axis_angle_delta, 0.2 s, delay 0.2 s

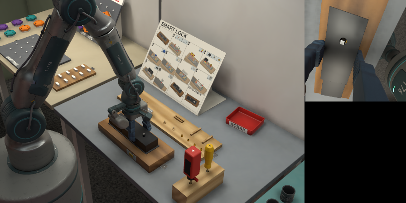R 374 -167 76, -1 0 -100, -98 20 1, 63. Camera -527 -959 1158, 63 49 -61, 61 -79 -1

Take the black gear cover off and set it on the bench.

position: 0.0 0.1 0.9; rotation: 0.23 0.95 -0.20 0.1; gripper: 5.3
